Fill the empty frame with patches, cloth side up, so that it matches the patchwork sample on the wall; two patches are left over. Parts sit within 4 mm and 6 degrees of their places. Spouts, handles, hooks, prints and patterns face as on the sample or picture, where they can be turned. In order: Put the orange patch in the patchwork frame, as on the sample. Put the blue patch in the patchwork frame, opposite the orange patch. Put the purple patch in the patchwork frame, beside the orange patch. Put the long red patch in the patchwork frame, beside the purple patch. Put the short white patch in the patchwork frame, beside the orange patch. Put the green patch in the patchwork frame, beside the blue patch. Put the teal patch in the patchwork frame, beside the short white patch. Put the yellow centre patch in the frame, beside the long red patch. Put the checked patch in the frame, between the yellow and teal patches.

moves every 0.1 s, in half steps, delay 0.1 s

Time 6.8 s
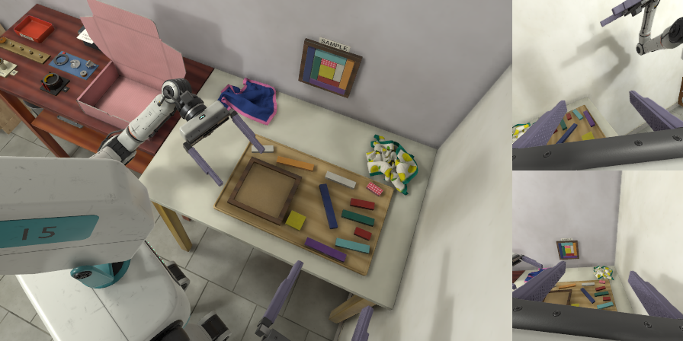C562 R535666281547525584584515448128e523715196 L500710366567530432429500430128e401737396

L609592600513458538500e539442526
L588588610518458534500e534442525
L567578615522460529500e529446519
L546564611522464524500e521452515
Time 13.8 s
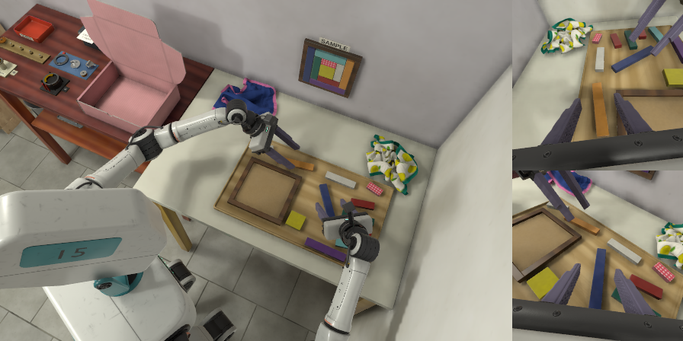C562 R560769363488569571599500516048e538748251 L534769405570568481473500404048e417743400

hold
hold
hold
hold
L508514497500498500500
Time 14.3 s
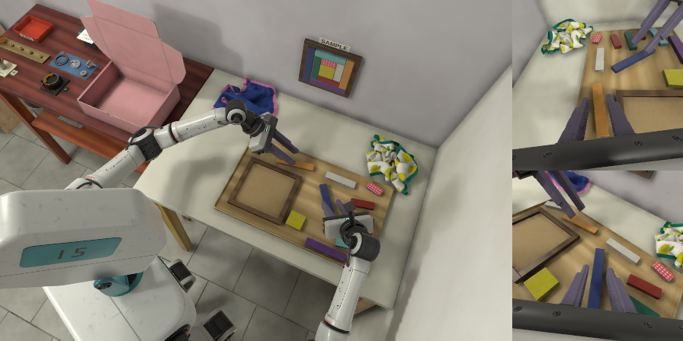C562 R560769363488569571599501515036e538748251 L534769405571568480473500404036e416743400

L517528494
L514530494
L506522500501498499484
L501514501
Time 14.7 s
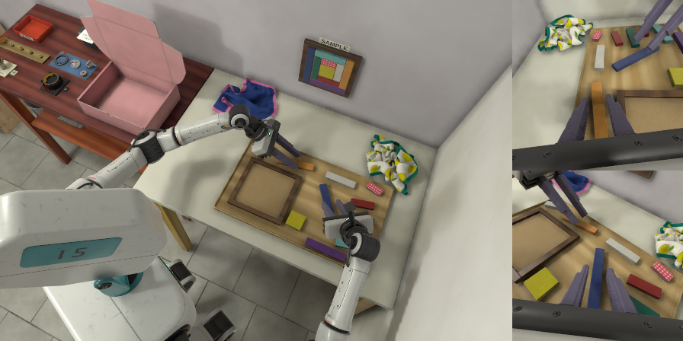C562 R560769363489569571599501515036e538748251 L537775404571568481474500403036e418745399

L500508500500500500500
hold
hold
hold
L501502499501500501494
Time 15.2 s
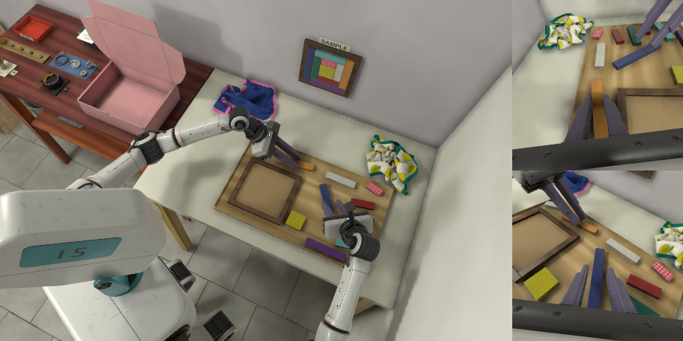C562 R560769363489569571599501515036e538748251 L537776404571568481475500403024e418745399

hold
hold
L500484500
L499468499
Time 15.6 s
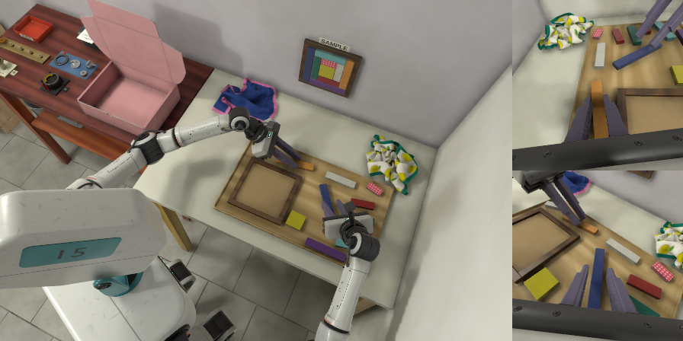C562 R561769363489569571599501515036e538748251 L537773404571568482475501403024e418745399

R500500500 L499464496500492500500
L497472489499482499500
L494484483500474500500
L493492479500468500500
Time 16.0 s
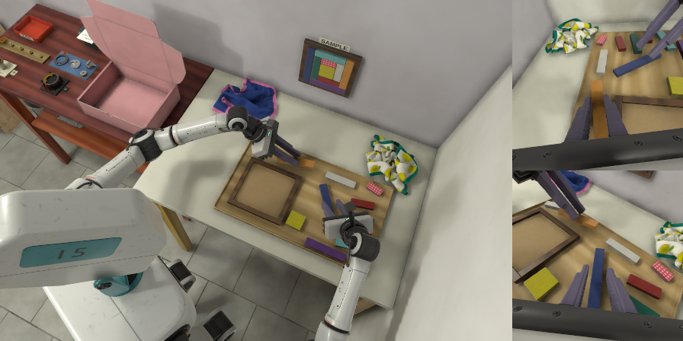C562 R560769363489569571599501515036e538748251 L536768401573568493490501401024e416744400

L491494478500466500500
L490496476500464500500
L491498475499462501500
L491498475497462500500
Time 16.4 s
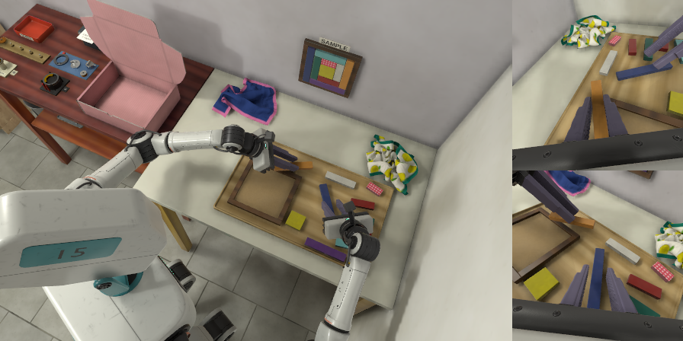C562 R560769363488569571599501515036e538748251 L534768396572568511514501401024e415746399

L490498476499462499500
L490500476500462500500
L490500476500462500500
L491500475500462500500e541500475
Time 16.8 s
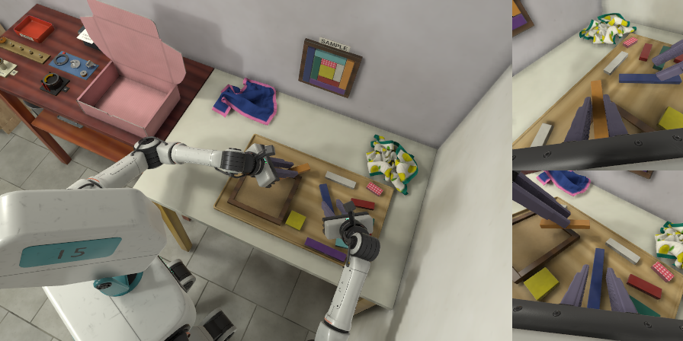C562 R560769363489569571599501515036e538748251 L532767391567568531542500409024e421749395

L490502476500462500500e544482481
L488502475500462500500e546466487
L488504475500464500500e548460485
L488504475499464501500e551458479
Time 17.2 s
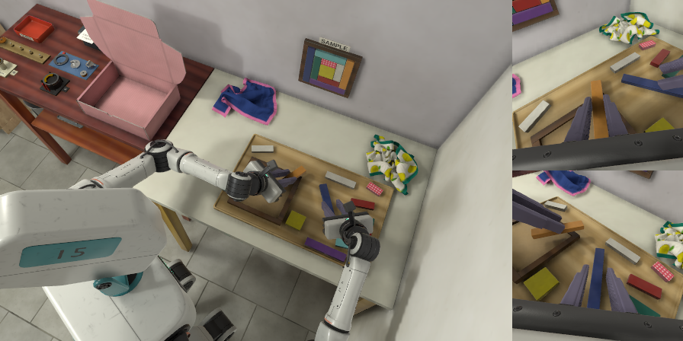C562 R560769363489569571599501515036e538748251 L529768385555567549566500425024e431743391

L488504475499462501500e555456472
L488506475499462501500e555458467
L490506476500466500500e548464465
L490506479500470500500e539474465
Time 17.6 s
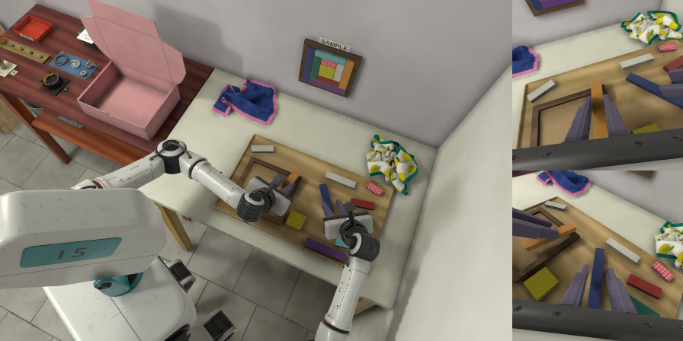C562 R561769363489569571599501515036e538748251 L527769380539568562584501446024e442734384

L493506485500478500500e528486471
L496504490500484500500e519488480
L497502494
hold
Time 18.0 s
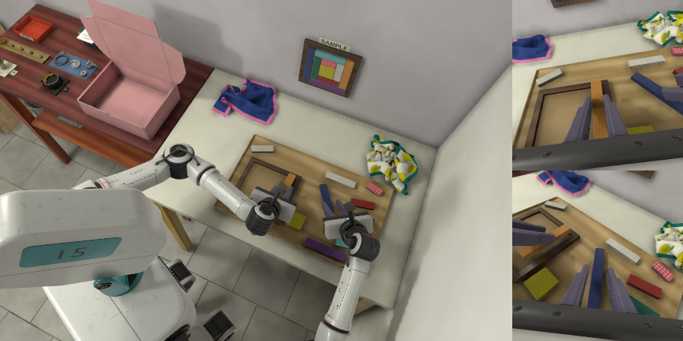C562 R561769363489569571599501515036e538748251 L526770377531567567591501458024e447731380

hold
hold
R500512511 L501502499499498499500
R499522521501500499500 L501506499499496499500e504488499
R499524518 L503508500e504486499
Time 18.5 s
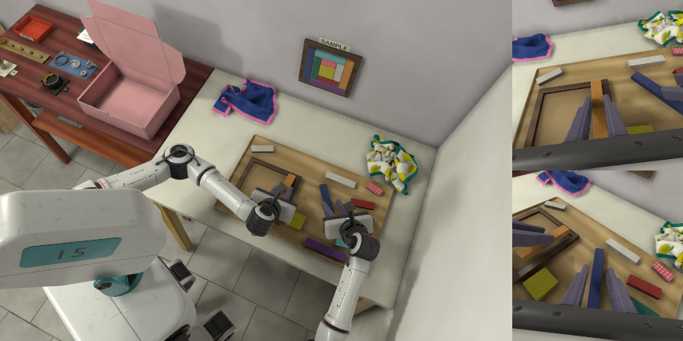C562 R560771365489569571599500515036e537749253 L526770377531568567591500458024e447730379

R500520511 L501506499e501488501
R500516506500502500500 L500512500e500490503
R499512504 L501516501e501492501
R499506501 L503514503e503492500
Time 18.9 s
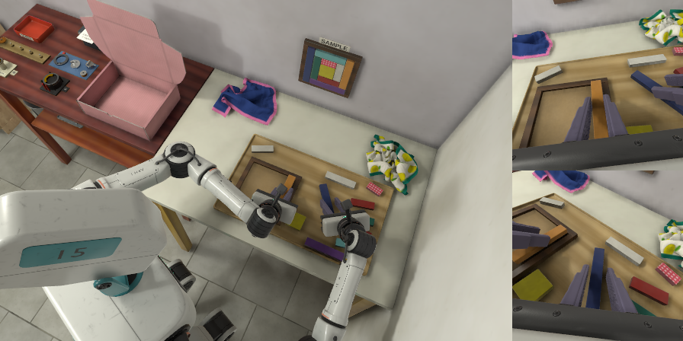C562 R560775367489569572599500515036e537750254 L526773377530568567591500459024e448728380

R500504500500500500484 L504510501500500500510e500494500
L503504500500500500506e501496499
R500504500
hold
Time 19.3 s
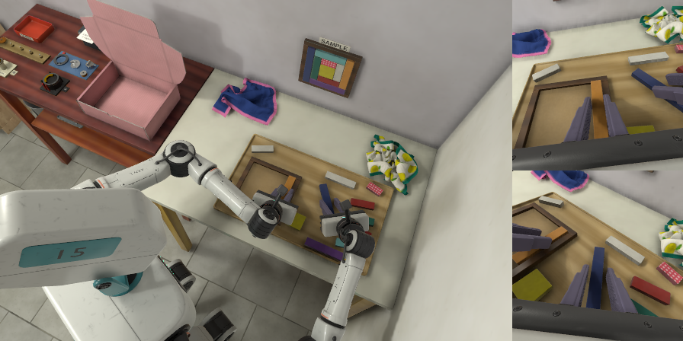C562 R560776367489569572599500515024e536750254 L526774377530568567591500459034e448727379

hold
hold
R500504500500500500494
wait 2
L500488500e499482504
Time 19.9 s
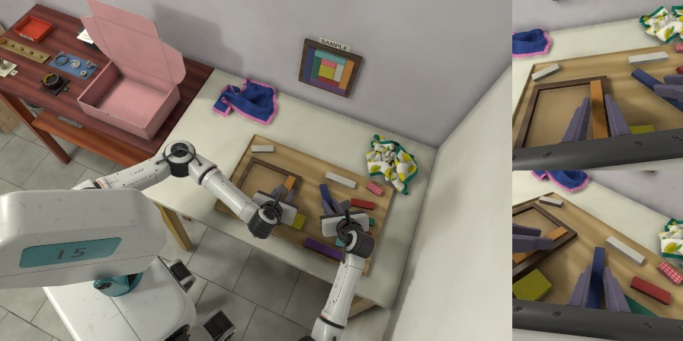C562 R560776367489569572599500515024e536750253 L527774377530568567591500459030e448727379

L499472501500502500506e502458507
L493466507500508500500e489450523
R500500500 L486468517500516500500e474452539
R500486500 L478470526500524500500
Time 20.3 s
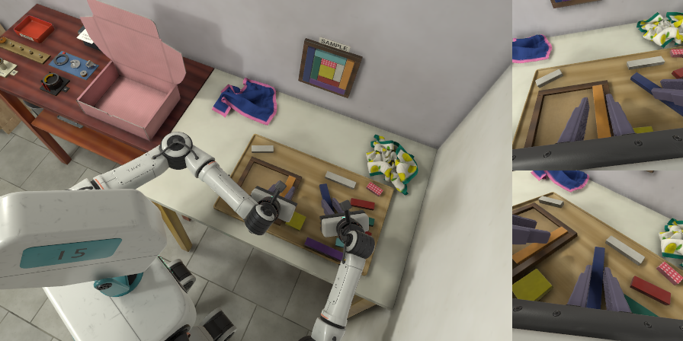C562 R560776367489569572599500515024e537751253 L525768379535567565588499453036e445717385

R497468500 L471472533500532500500
R482458507500504500500 L468472536500536500500
R462464513500510500500 L467474534500536500500
R439474519500516500500 L467478534500536500500
